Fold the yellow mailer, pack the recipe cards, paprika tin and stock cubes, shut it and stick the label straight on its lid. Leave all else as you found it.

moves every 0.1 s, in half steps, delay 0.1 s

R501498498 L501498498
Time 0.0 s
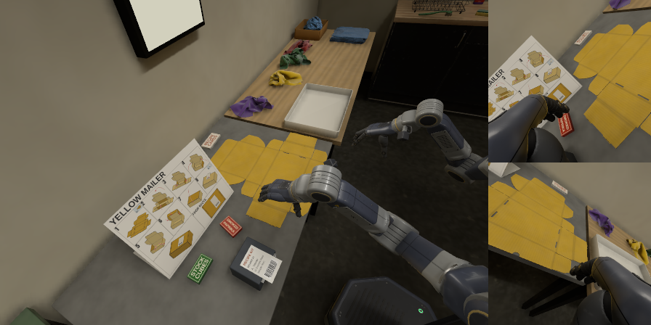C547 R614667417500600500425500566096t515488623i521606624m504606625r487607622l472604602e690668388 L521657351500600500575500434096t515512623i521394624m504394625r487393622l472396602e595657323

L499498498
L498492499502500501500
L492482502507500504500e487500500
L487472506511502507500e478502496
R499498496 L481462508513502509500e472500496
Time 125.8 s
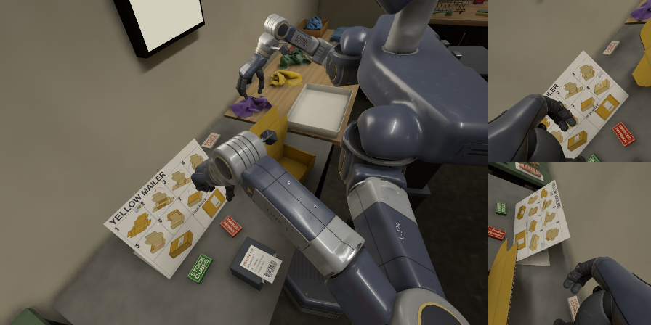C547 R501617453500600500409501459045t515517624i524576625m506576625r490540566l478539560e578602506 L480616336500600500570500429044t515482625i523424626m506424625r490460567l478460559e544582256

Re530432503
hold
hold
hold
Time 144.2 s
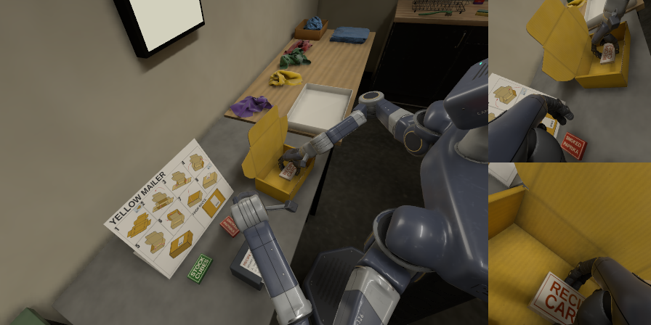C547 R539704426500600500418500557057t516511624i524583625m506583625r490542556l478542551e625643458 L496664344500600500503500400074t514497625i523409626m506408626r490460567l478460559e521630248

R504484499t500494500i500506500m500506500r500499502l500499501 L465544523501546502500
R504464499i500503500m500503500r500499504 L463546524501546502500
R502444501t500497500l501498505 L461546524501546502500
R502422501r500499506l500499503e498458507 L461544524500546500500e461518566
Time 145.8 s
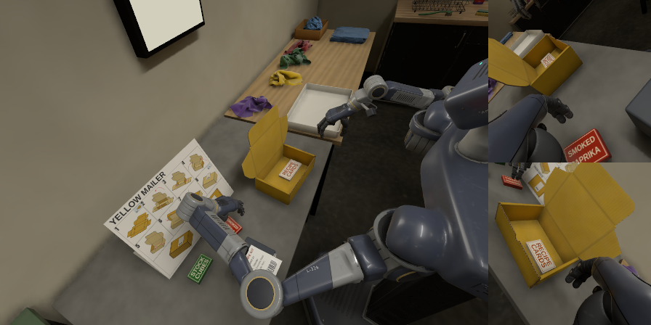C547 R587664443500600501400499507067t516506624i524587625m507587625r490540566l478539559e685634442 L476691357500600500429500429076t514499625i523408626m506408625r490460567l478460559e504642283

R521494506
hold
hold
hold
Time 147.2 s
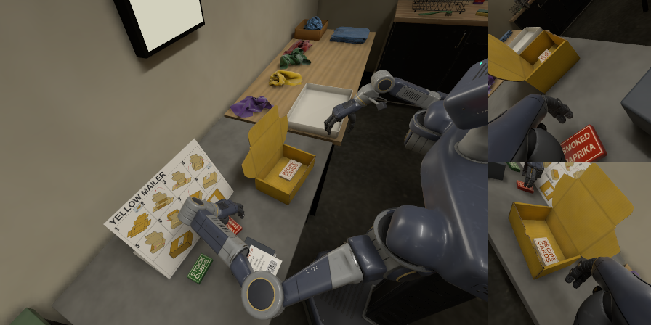C547 R591663444499600500400499500067t516506624i524587625m507587625r490540566l478539559e690637436 L476697357500600500430500428076t514499625i523408626m506408625r490460567l478460559e505645283

L501534498
L502530499
L502518499
hold
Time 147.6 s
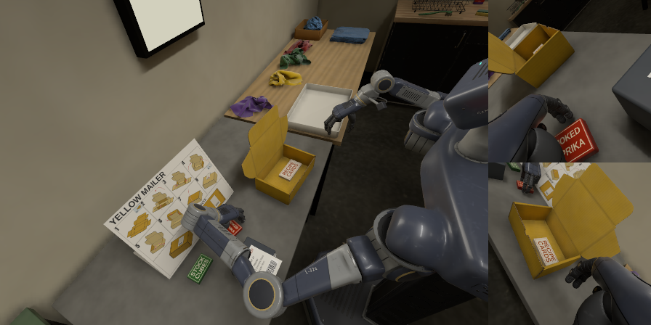C547 R591663444499600500400499500067t516506624i524587625m507587625r490540566l478539559e690637436 L476705356500600500430500428076t514499625i523408626m506408625r490460567l478460559e506649284

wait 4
L500498500
L498500501
hold
L501498498
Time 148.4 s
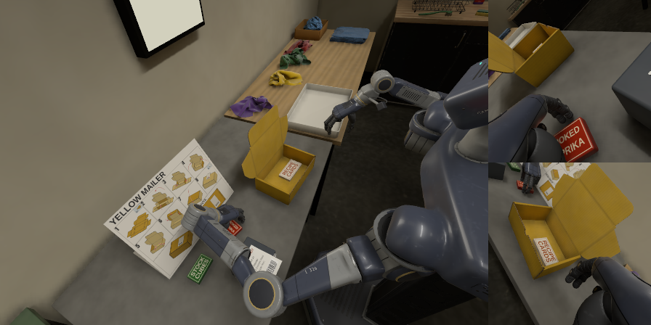C547 R591663444499600500400499500067t516506624i524587625m507587625r490540566l478539559e690637436 L475705357500600500430500428076t514499625i523408626m506408625r490460567l478460559e506649284

hold
Lt501499500i500502500m500504500
Lt501491500i500510500m500512500
Lm500512500
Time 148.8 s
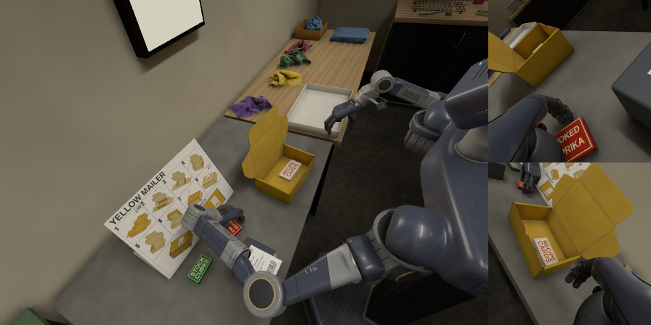C547 R591663444499600500400499500067t516506624i524587625m507587625r490540566l478539559e690637436 L475705356500600500430500428075t515498625i523408626m506408625r490460567l478460559e506649284

Lt500491500i500510500m500512500
Lt500491500i500509500m500505500
Lt500491500i500504500m500505500
Lt500503499m500501499
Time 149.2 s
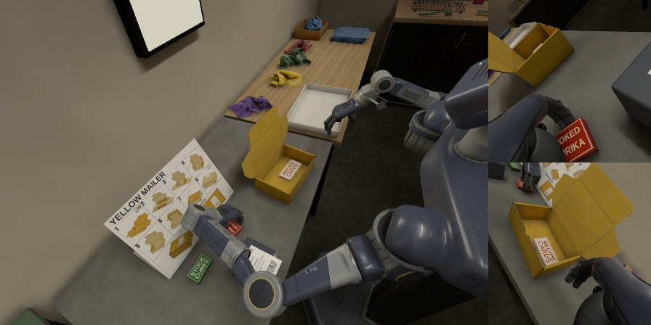C547 R591663444499600500400499500067t516506624i524587625m507587625r490540566l478539559e690637436 L475705356500600500430500428051t515488625i523421626m506422626r490460567l478460559e506649284

Lt500489499i500506499m500509498r500499498l501500499
Lt502474494i499514497m499515495r500500497l501500498
Lt503461489i498519495m499519494l501500497
Lt503464490i498516496m499517494r500500497
Lt502465491i499519496m500519495r500500497l501500498
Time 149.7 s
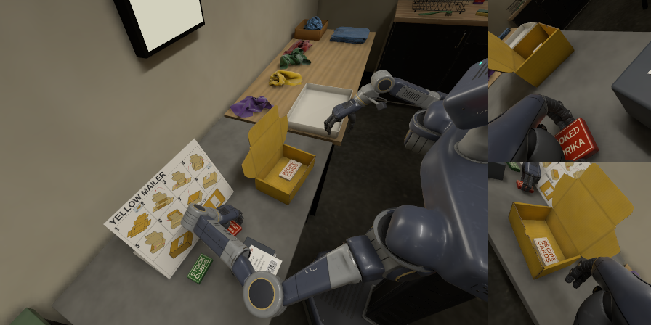C547 R591663444499600500400499500067t516506624i524587625m507587625r490540566l478539559e690637436 L475705356500600500430500428046t516485624i523424625m506425625r490460564l479460557e506649284

Lt501470493i499517497m500518496r500500497l501500498
Lt501474495i499514498m500515497r500500497l500500498
Lt500480496i499510498m500512497l500500498
Lt500486498i500508499m500509498r500499497l500500498
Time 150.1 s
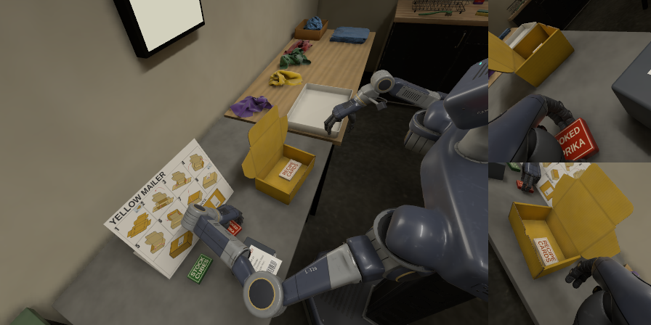C547 R591663444499600500400499500067t516506624i524587625m507587625r490540566l478539559e690637436 L475705356500600500430500428046t516486625i523425626m506425626r490460560l479460554e506649284

Lt499489499i500506499m500507498l500499498
Lt500491499i500504499r500499498l500499498
Lt500489499i499505499r500499498
L502496499t501483498i499506499m500508498l500499499e496490501
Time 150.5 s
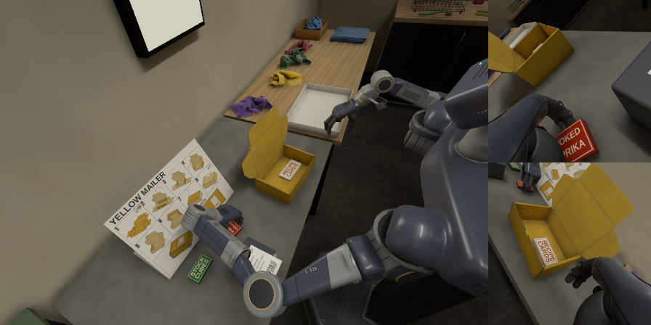C547 R591663444499600500400499500067t516506624i524587625m507587625r490540566l478539559e690637436 L475705356500600500430500428048t515488624i524425625m506425625r490459558l478459552e506649284

Re502490499 L502488499t501477496i499509498m500511497r500499499
L502468499t501476496i499510498r500498499
L504450501500496500500m499512497
L513440509500488500500t501478497
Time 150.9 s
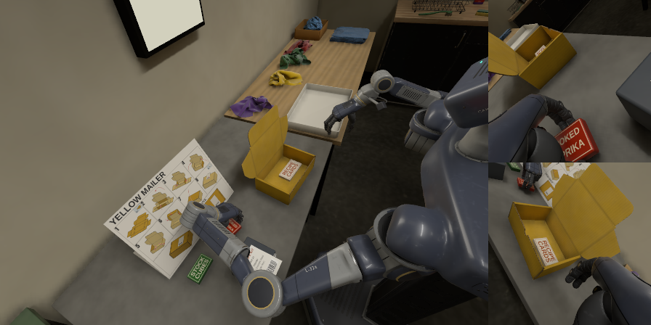C547 R591663444499600500400499500067t516506624i524587625m507587625r490540566l478539559e691636436 L476700357500600500430500428047t515487624i524425625m507425625r490458556l478458551e505646284

L523440520500478500500
L535452533500464500500
L545462545500454500500t502480497i499509499m500510497e505488469
L552468549500450500500
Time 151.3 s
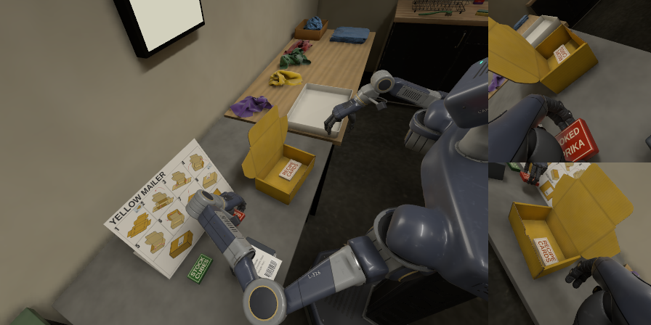C547 R591663444499600500400499500067t516506624i524587625m507587625r490540566l478539559e691636436 L481689362500600500447500415047t515487625i523425625m506426625r490457556l478458551e505643279

L552470549500448500500t501481497i500508499
L552470549502448499500
L552470549502448499500t500482498m500509498e494460500
L552470549502448499500i499507499
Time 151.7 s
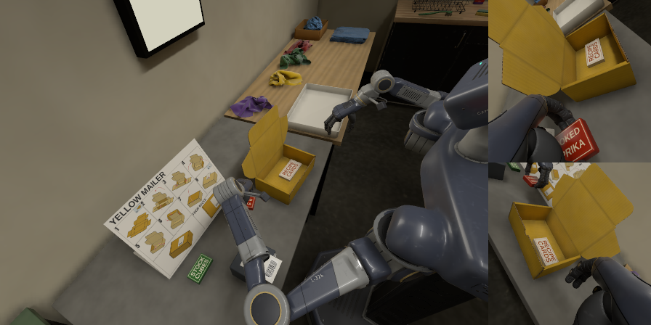C547 R591663444499600500400499500067t516506624i524587625m507587625r490540566l478539559e691636436 L492683374500600499483499401047t516487624i524425625m507425625r490457556l478458551e506639275

L553474551500448500500
L553482551500448500500t501483498
R502500499 L555488552502448499500
L555494552502448499500
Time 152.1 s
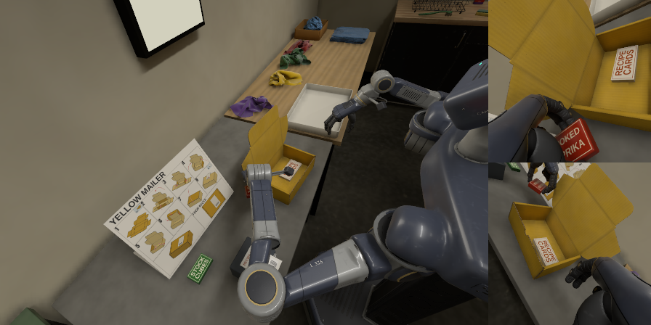C547 R591663444499600500400499500067t516506624i524587625m507587625r490540566l478539559e690636436 L504678385499600499522499402047t515487625i524425625m507425626r490457556l478458551e503628280

L555498552500448500500e488470591
L556498554500448500500e494474604
L554498555502448499500e504482616
L553498553502448499500
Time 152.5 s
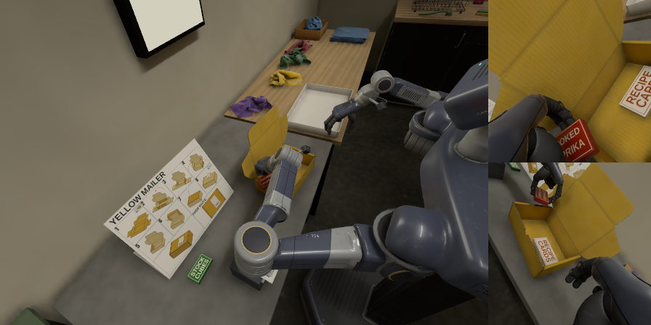C547 R592663444499600500400499500067t516506624i524587625m507587625r490540566l478539559e691637436 L516678397500600499557499418047t515487625i524425625m507425626r490457556l478458551e501621299

L552500549502452499500
L543518537500462500500
L528530523500474500500
L511520509501486502500
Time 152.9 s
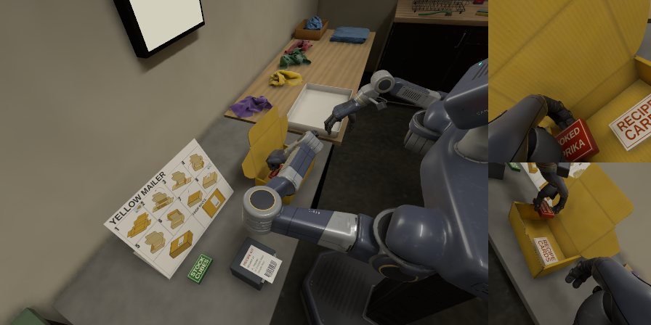C547 R592663445499600500400499500067t516506624i524587625m507587625r490540566l478539559e691636436 L526681408500600500581500441047t515487625i524425625m507425626r490457556l478458551e505622325

L502506499
hold
hold
L502526499e501508504
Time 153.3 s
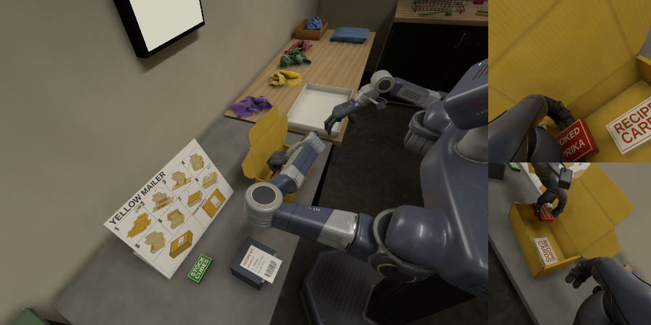C547 R592663444499600500400499500067t516506624i524587625m507587625r490540566l478539559e691636436 L526682408499600500582500443047t515487625i524425625m507425626r490457556l478458551e506623327

L502554499e499526504
L503566497e502534506
L503564497e501532504
L501556498e504532507
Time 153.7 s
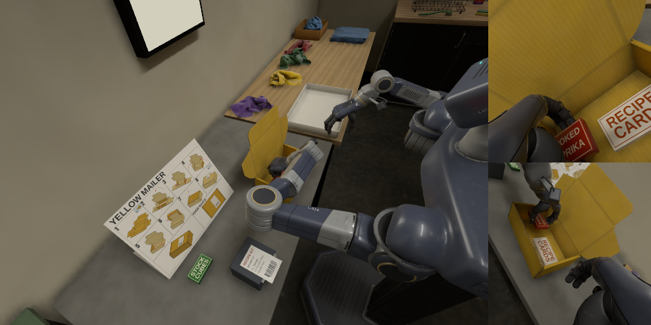C547 R592663445499600500400499500067t516506624i524587625m507587625r490540566l478539559e691636436 L527694408500600500582500443047t515487625i524425625m507425626r490457556l478458551e506627328

L502544499e504526505
L501534498e504518505
L501524498
hold
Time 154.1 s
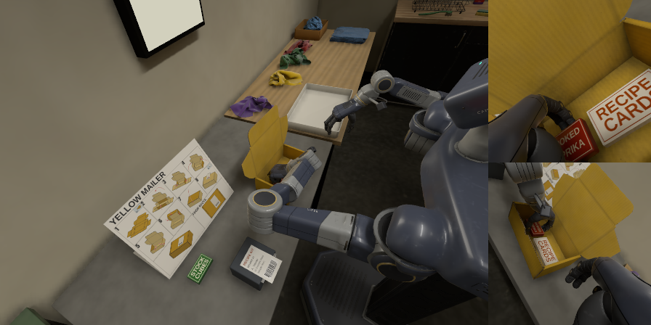C547 R592663444499600500400499500067t516506624i524587625m507587625r490540566l478539559e691636436 L527704408499600500582500443047t515487625i524425625m507425626r490457556l478458551e507633329

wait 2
L499500498t501487499i500505499m499507498
Lt500496500i500502500m500503500
Lt500501500i500499500m500499500
Lt500502500i500498500m500498500
Lt500503500i500496500m500496500
Lt500504500i500495500m500496500
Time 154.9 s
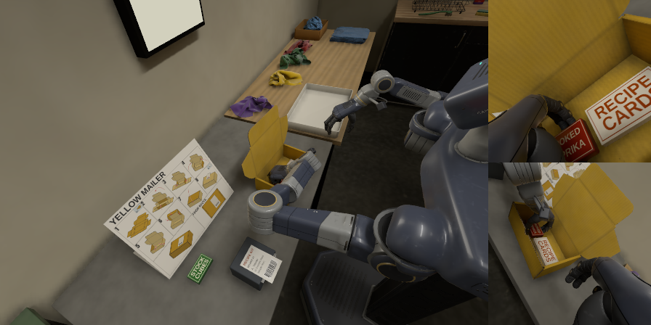C547 R592663444499600500400499500067t516506624i524587625m507587625r490540566l478539559e691636436 L527704408499600500582500443051t515490625i524423626m507423626r490457556l478458551e507633329

Lt500504500i500493500m500492500r500502504l500501504
Lt500501500r500501503l500501503
Lt500498500r500502507l501502506
Ll500500503
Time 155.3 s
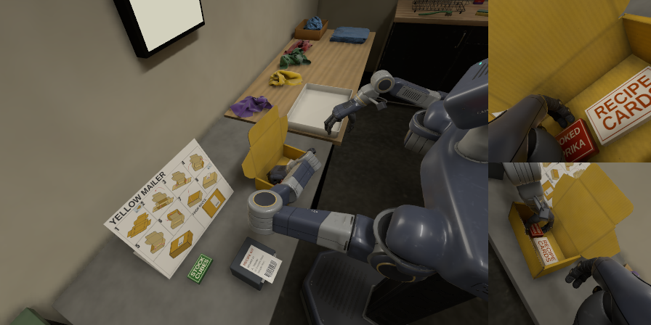C547 R592663444499600500400499500067t516506624i524587625m507587625r490540566l478539559e691636436 L527704408499600500582500443062t515493625i524416626m507416626r490458559l478459554e507634329

Lr500500504l500500503
L501496498r500500502l500500502
L501490498r500500502
L499472496m500501500
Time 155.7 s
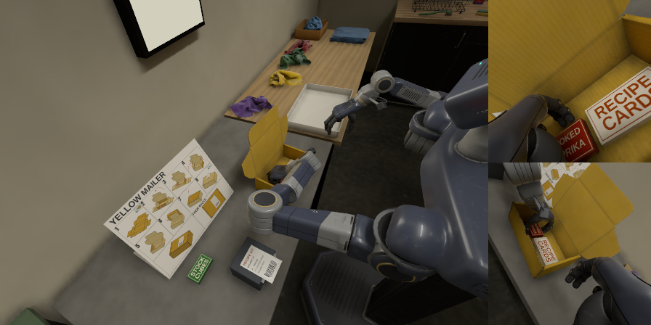C547 R592663444499600500400499500067t516506624i524587625m507587625r490540566l478539559e691636436 L527704408499600500582500443060t515491625i524416626m507415626r490459564l478460558e507633329

L499454496l501500501
L501432498r500500501e497464497
Re500498500 L501414496l500501501e496452493
L499412484499504498500e494452481
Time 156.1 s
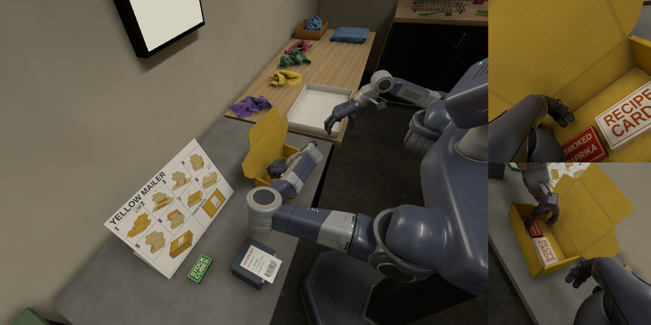C547 R592663444499600500400499500067t516506624i524587625m507587625r490540566l478539559e691636436 L527692408499600500582501443060t515491625i524416626m507416626r490459566l479460559e506629328

L497422468499508498500e488460462
L492442438500514500500e481468429
L486460410500520500500e477478394
L485472396500524500500e483482374
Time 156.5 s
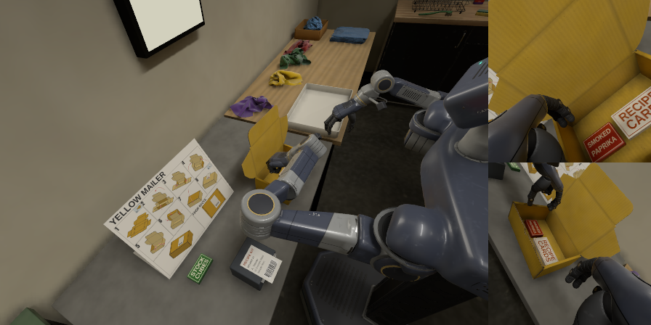C547 R592663445499600500400499500067t516506624i524587625m507587625r490540566l478539559e691636436 L526677398500600500577500437060t515491625i524416626m507416626r490459566l478461560e503619319

R501498496 L487476393500526500500e493486360
L487476393500528500500e510492353
L487474393499526498500e527496346
L485476394499526498500
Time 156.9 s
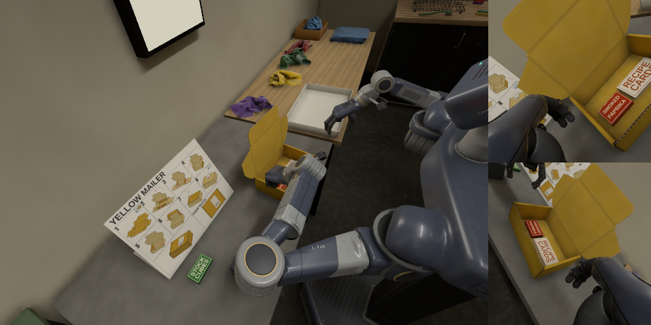C547 R592663444499600500400499500067t516506624i524587625m507587625r490540566l478539559e691636436 L522672375499600500563501422060t515491625i524416626m507416626r490459566l478461560e502616288

L485476394500526500500
L484476392500526500500
L484476392498526499500
L485474394498526499500
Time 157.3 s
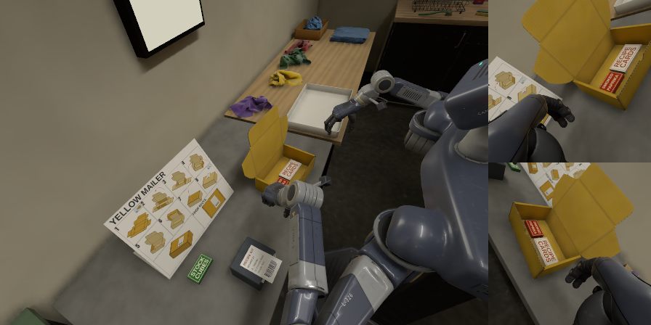C547 R592663444499600500400499500067t516506624i524587625m507587625r490540566l478539559e691637436 L519666352499600500547501412060t515491625i524416626m507416626r490459566l478461560e516620254

L487476402499524498500e603542411
L492486438500516500500e565524453
L497496478
hold
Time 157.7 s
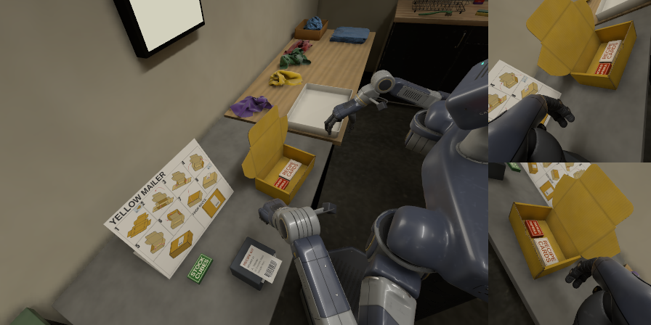C547 R592663444499600500400499500067t516506624i524587625m507587625r490540566l478539559e690636436 L517662336499600501533501406060t515491625i524416626m507416626r490459566l478461560e536627235

hold
hold
hold
L501500496
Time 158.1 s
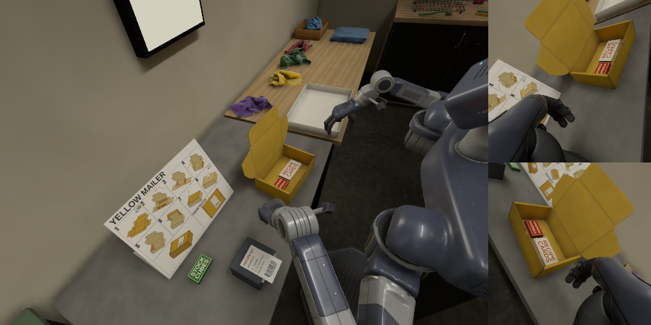C547 R591663444499600500400499500067t516506624i524587625m507587625r490540566l478539559e690636436 L517663336500600500534500406060t515491625i524416626m507416626r490459566l478461560e536627235

hold
hold
hold
B497497500
B490487501
